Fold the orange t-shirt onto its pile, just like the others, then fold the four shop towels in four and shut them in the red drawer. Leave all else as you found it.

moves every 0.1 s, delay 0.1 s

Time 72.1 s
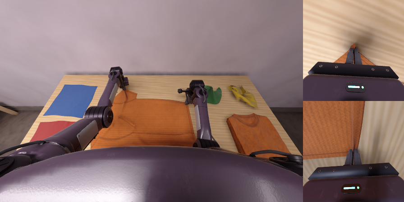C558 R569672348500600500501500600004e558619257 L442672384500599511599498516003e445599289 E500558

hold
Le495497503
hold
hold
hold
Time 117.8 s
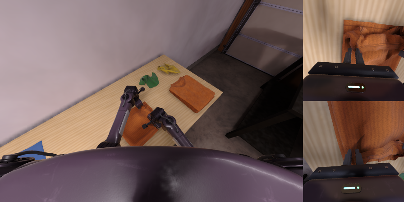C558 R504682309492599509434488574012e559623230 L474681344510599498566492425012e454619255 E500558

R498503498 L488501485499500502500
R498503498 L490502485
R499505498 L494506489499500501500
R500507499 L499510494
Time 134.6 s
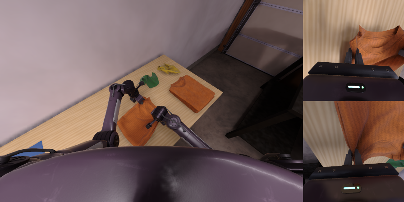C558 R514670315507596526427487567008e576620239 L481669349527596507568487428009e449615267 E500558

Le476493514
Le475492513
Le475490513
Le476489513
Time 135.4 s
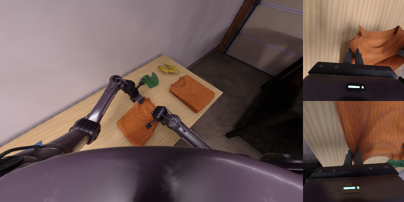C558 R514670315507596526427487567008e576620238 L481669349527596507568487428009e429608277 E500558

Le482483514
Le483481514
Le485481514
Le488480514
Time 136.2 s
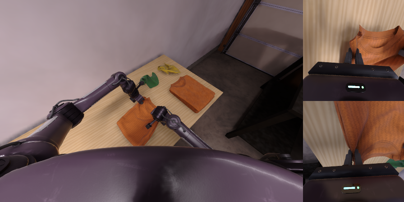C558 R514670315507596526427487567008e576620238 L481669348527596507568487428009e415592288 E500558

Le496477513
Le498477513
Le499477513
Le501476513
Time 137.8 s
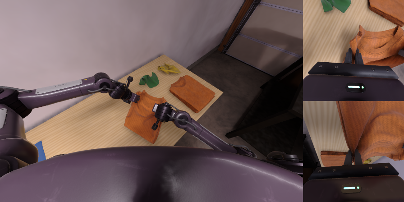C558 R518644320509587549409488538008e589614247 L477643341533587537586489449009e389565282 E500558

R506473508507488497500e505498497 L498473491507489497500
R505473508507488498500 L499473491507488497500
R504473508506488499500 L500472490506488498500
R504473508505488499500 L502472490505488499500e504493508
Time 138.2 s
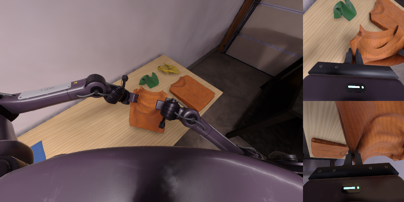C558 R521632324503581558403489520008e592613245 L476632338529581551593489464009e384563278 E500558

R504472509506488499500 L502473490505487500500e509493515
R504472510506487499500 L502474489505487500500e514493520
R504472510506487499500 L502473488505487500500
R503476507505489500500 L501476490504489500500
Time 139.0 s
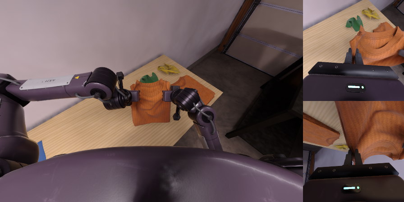C558 R523614331486574566401490491008e570622231 L476614331514574566599490491008e394558290 E500558

hold
hold
R500499497 L501499497
hold
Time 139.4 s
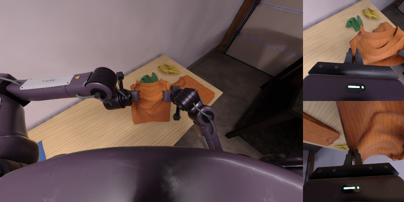C558 R523614331486574566401490490008e570622230 L476614331514574566599490491008e394557290 E500558

R501499498
hold
R500499499
hold
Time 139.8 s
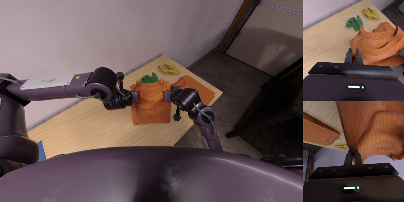C558 R523614331486574566401490490008e570622230 L476614331514574566599490491008e394557290 E500558

hold
hold
hold
hold
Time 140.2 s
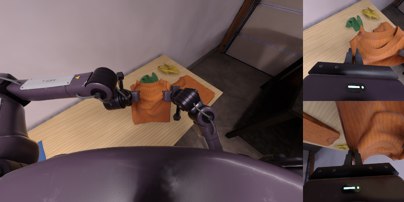C558 R523614331486574566401490490008e570622230 L476614331514574566599490491008e394557290 E500558

R500497498e499498501 L500496498
R500490498e499491501 L500489499e498490499
R500481499e497484501 L501481499e499482499
R500476499e493480501 L501475498e500478500
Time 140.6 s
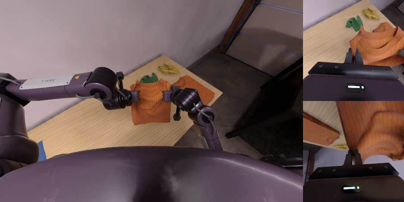C558 R523614331486574566401490491008e570622230 L476613331514574566599490491008e394557290 E500558

R500475498e493480501 L501473498e500477500
R501476498e495480501 L501476498e500478500
R500481499e501479500 L501481499e499481499
R500489499e506483500 L501489499e498488498
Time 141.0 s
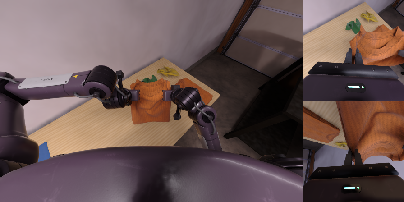C558 R523612331486574566401490490008e568622230 L476612331514574566599490491008e394556290 E500558

Re503493500 Le498496498
hold
hold
hold
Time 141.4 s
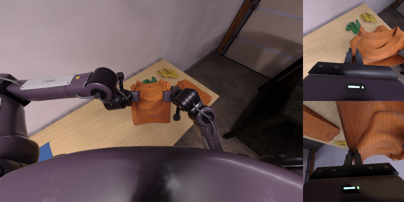C558 R523614331486574566401490491008e570622230 L476614331514574566599490491008e394558290 E500558

L500499498
hold
hold
hold
hold
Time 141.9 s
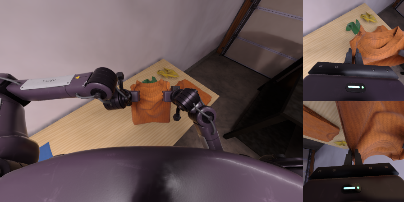C558 R523614331486574566401490490008e570622230 L476614331514574566599490491008e394557290 E500558

hold
hold
hold
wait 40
B500498501
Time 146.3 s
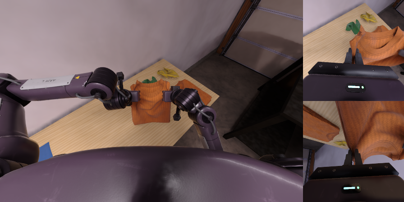C558 R523614331486574566401490490008e570622230 L476614331514574566599490491008e394557290 E500558

B500494503
B500489506
B500484508
B500479511
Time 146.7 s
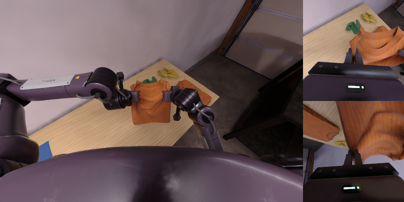C558 R524614331486574566401490491008e571622230 L477614331514574566599490491008e395557290 E500558

B501474513
B501469516
B501465518
B500461520
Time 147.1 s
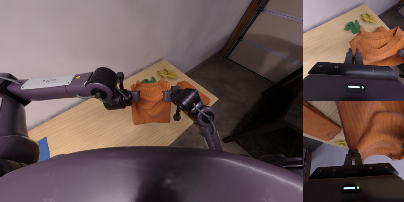C558 R524614331486574566401490491008e569622230 L477614331514574566599490491008e393557291 E500558

B501457522
B501453524
B501449526
B501446528
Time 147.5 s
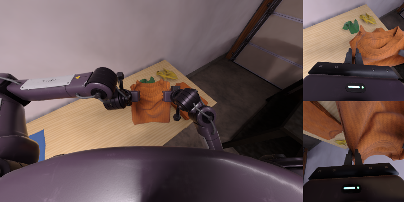C558 R524614331486574566401490491008e568622230 L477614331514574566599490491008e393558291 E500558

B502443529
B502441530
B502439532
B502437533
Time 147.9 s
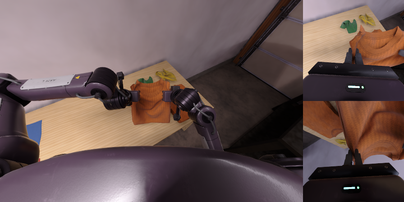C558 R523614331486574566401490491008e567622230 L476614331514574566599490491008e392558292 E500558

B502435533
B502434534
B503433535
B503432535
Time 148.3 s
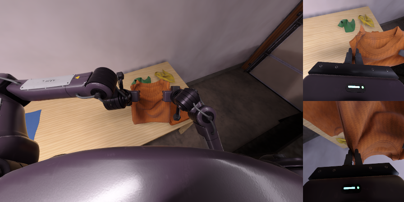C558 R523614331486574566401490491008e567622230 L476613331514574566599490491008e391558292 E500558

B502432535
B502433534
B502433534
B502434534
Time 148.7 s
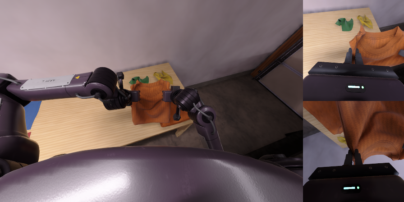C558 R523614331486574566401490490008e566622230 L476613331514574566599490491008e391558292 E500558

B502436533
B502438532
B502439531
B502442530
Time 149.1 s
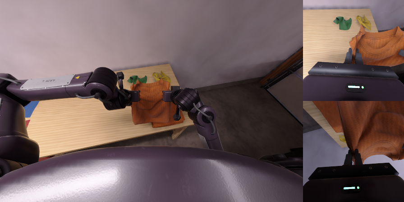C558 R523614331486574566401490490008e566622230 L476613331514574566599490491008e391558292 E500558

B502445529
B501448527
B501451525
B501455523
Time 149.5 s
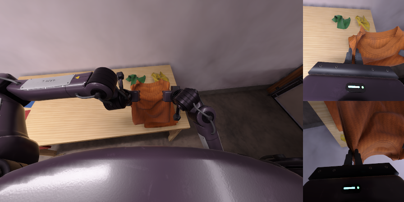C558 R523614331486574566401490490008e567622230 L476614331513574566599490491008e391558291 E500558

B501459521
B501462519
B501467517
B501472515
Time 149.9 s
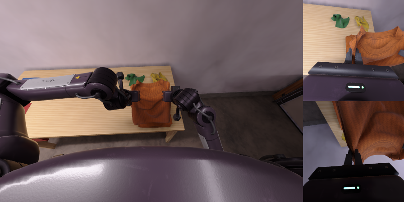C558 R523614331486574566401490490008e568622230 L476613331513574566599490491008e392558291 E500558

B500477512
B500481510
B500486507
B500491505
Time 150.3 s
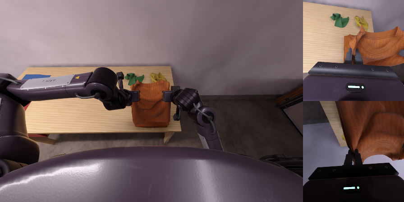C558 R523614331486574566401490490008e569622230 L476613331513574566599490491008e393557290 E500558

B500496502
hold
hold
hold
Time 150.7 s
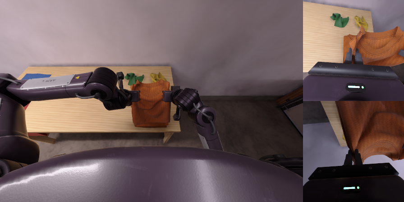C558 R523614331486574566401490490008e570622230 L476613331514574566599490491008e394557290 E500558

hold
hold
hold
hold
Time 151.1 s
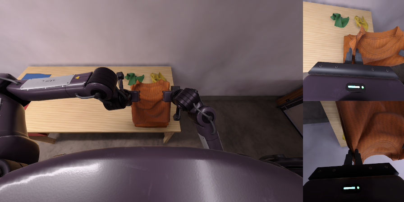C558 R523614331486574566401490491008e570622230 L476613331514574566599490491008e394557290 E500558

hold
hold
hold
hold
hold
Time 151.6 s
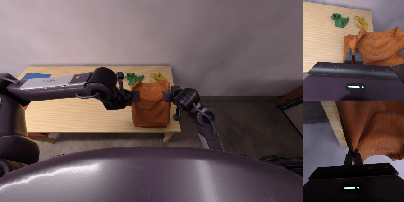C558 R523614331486574566401490490008e570622230 L476614331514574566599490491008e394557290 E500558

hold
hold
R500500499
R500504499e498505501 L500504499e500505500
R500512498e498514501 L501512499e500513500
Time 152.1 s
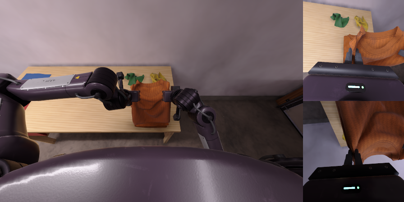C558 R523614331486574566401490491008e570622230 L476613331514574566599490491008e394557290 E500558

R500520498e499520501 L501520498e500521499
R500524499e502521501 L500524499e499524498
R500525499e503520500 L500524499e498524498
R500522499e500520500 L500521498e499522499
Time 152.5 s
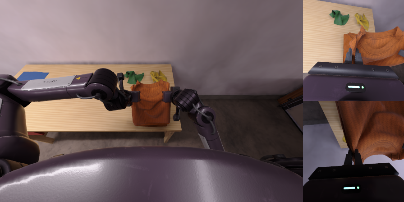C558 R523615331486574566401490491008e572620230 L476615331514574566599490491008e394557290 E500558

R501519498e496521500 L500518498e500520500
R500514498e489523501 L500514499e501517501
R500506498e488516502 L501506499e501510502
R500501499
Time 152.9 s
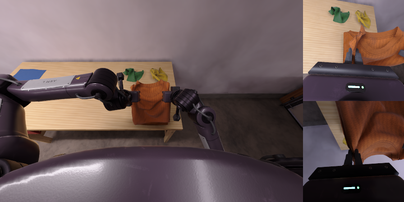C558 R523614331486574566401490491008e571621230 L476614331513574566599490491008e394557290 E500558

hold
hold
hold
hold
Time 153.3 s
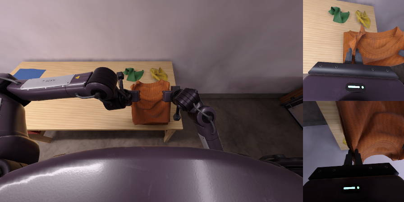C558 R523614331486574566401490490008e570622230 L476613331514574566599490491008e394558290 E500558

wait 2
R501506508498500500500 L500507508498500500500
R501513518497500500500 L500515518497500500500
R500516523496500501500 L500517522497500499500
R500516523496500500500 L500517523496500499500
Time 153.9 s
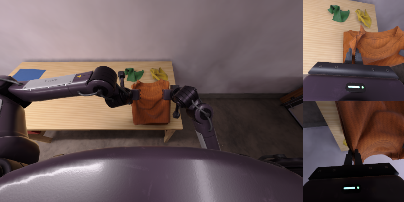C558 R523617335486575564401490491008e566622233 L476617335513575564599490491008e393559289 E500558

R500515522497500500500 L500516522496500500500
R501515521497499500500 L501515521497500500500
R501516521497499500500 L501515521497500500500
R501516521497500500500 L500515521496500500500e505503505
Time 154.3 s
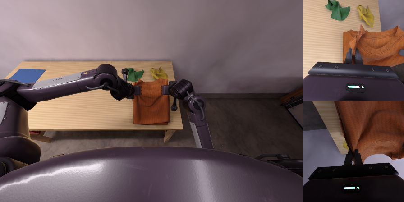C558 R524624345486579559401489492008e559623239 L477625345514579560599489492008e394562288 E500558

R501516521496500500500 L500517520496500499500e508500506
R500518520496500500500 L500518520496500499500e508503506
R500520518496500500500 L500519518495500500500
R501521516495499500500 L500520516495500500500
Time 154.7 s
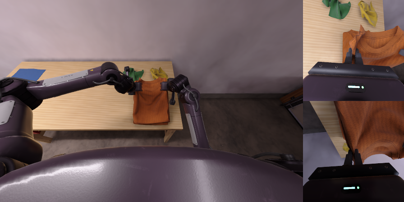C558 R523632355486583554401488493008e556622247 L476632355514583555599488492008e396563291 E500558

R501521515495499500500 L501521516495500500500
R500521515495500500500 L500522516495500500500
R501521516495500500500 L500522516495500500500
R501522516495500500500 L500522515495500500500
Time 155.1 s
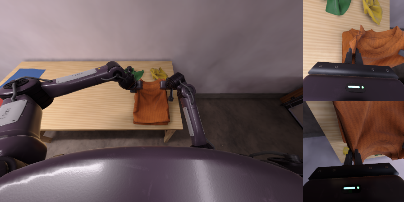C558 R523642362486587548401488493008e554620254 L476642363514587548599488493008e402567294 E500558

R500522516495500500500 L500521515495500500500
R501522515495500500500 L501521515494500500500
R501522513494499500500 L501522514494500500500
R500523512493499500500 L500524512493499500500e527505511
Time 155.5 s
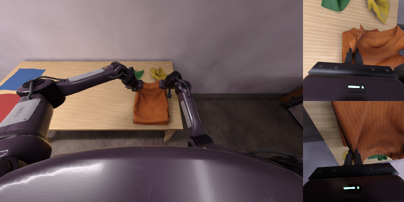C559 R524652370486591540401487495008e554617262 L477652370514591540599487494008e409570297 E500558

R500524511493500500500e493487523 L500524511492499500500
R501524511493500500500 L501523511493500499500
R501525510492500500500 L500525509493500500500
R500523508492500500500 L500524509492500500500
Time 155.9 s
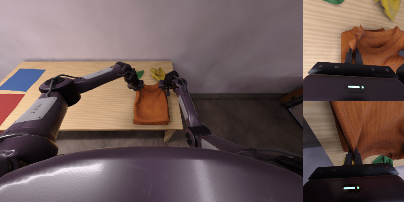C559 R523664375486595529401487496008e551612271 L477664375514595529599486496008e421573301 E500558

R500518505494500500500 L501518506494500500500
R501513503496499500500 L500513501496500500500
R500510501497499500500 L499511499496500500500
R500509500497500500500 L498514497496499500500e552503501
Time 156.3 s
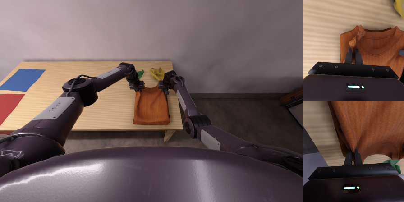C559 R523673379486597520401486497008e550606280 L477673379514597520599486497008e436575303 E500558

R500508501497500500500 L500509500497499500500e559503496
R501504500e501488514 L501499502e541502496
L500494500e516501497
Le503501499
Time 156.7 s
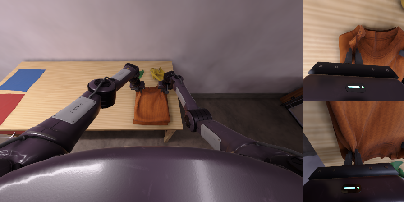C559 R523676380486598515401486498008e550601285 L477677380514598515599486498008e455576302 E500558

L498499494501500500500
R499499498
L498498495
hold
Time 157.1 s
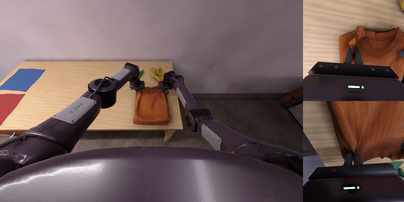C559 R524676380486598516401486498008e550601285 L477677381514598516599486498008e454576302 E500558

L499497495
hold
hold
R500501498 L499500495
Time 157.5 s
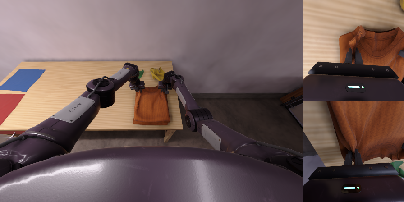C559 R523676380486598516401486498008e550601285 L477676381514598516599486498008e453576303 E500558

R500506498e499501505 L499505495e510508498
R500510498e499506505 L500508495e507512499
R500509498e499506505 L500507495e502510500
Le501506499
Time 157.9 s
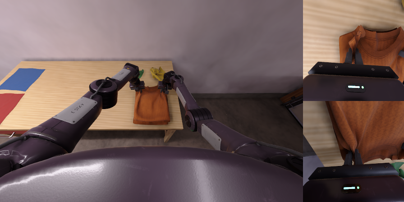C558 R523676380486598516401486497008e550601286 L477676381514598516599486498007e455576303 E500558

L499504495
hold
hold
hold
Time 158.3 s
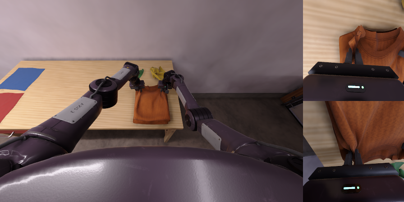C558 R523675381486598516401486497008e550601287 L477675382514598516599486498007e456576303 E500558

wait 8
R502507497500500500517 L498507492499500501518e488502501
R504508496500501499540 L496507491500500501540e476503503
R505508496500501499540 L494506491500500501540e478503501
R506509496500500498540 L493507491500500502540
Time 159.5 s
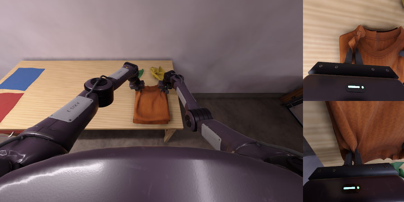C558 R523675381486598517401486498008e550601287 L476675382514598517599486498010e450576304 E500558

R508508496500500497540 L495504493500500503500
R506505496500500496500 L497503494499500503500
R507505497499501496500 L496502495499500504500
R507504497499501496500 L494502494500500505500
